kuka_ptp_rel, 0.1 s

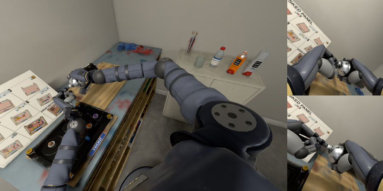R joints 77 32 -91 83 12 -24 70, 725 -42 1072, 52 26 -81, 69 43 58, 32, tips 12 23 122, 19 75 124, 4 65 124, -12 70 121, -28 102 103. L joints 28 7 -43 84 106 38 -8, 680 5 1094, 76 -64 9, -61 -76 -24, 0, tips 21 -44 81, 17 -50 125, 6 -43 75, -10 -40 66, -22 -39 60. Torso joints 789. Base. Head -40 49. Camera 112 -49 1497, 50 -42 -76, -64 -77 0

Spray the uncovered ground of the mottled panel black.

R: PTP_REL {A1 -0.46, A2 2.73, A3 -0.04, A4 4.23, A5 -1.31, A6 -1.45, A7 1.05}
R: GRIP(16.6)
L: PTP_REL {A1 -1.53, A2 -0.12, A3 -1.21, A4 2.39, A5 0.09, A6 1.74, A7 -1.50}
